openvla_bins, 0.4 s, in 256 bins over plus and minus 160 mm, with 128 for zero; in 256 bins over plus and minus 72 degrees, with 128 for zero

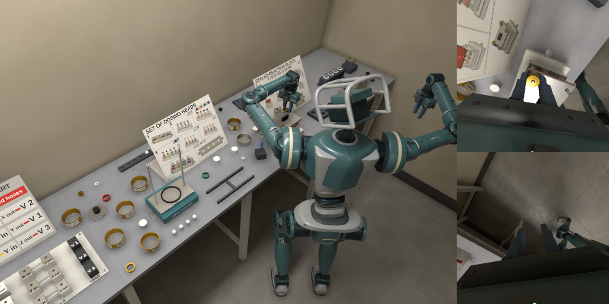R 1001 -203 1723, 0 71 71, 14 70 -70, 33. L 334 -243 1845, 1 71 71, 79 43 -44, 24. Base. Camera 2094, 0 -71 -71

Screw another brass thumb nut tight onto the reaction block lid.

128 128 128 128 128 128 77 128 127 127 128 128 128 80 128 128 128
